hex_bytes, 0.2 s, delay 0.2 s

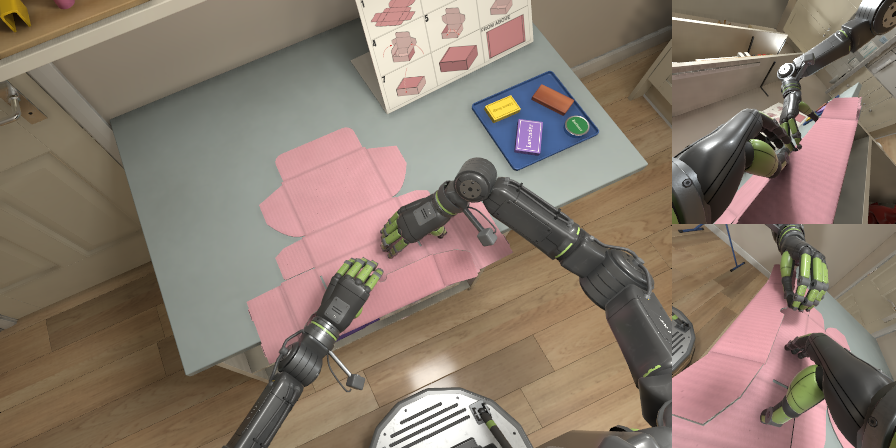R 80 1002 360, -2 100 1, -94 -2 -33, 96, tips 16 -10 122, 21 106 124, 4 109 125, -13 107 122, -28 104 102. L -14 961 271, 41 65 65, -41 76 -50, 6, tips 14 -46 119, 21 -67 126, 4 -67 125, -12 -67 122, -28 -69 109. Base. Camera 1867, -8 92 38, 100 9 0

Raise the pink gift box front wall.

7FA7FF8048008008001A38008008008008008008047F880D8008008008008008008CC7686D282183D7FE0008128E07A48006FA8037FF7078007FF7548107F17297C6800800800
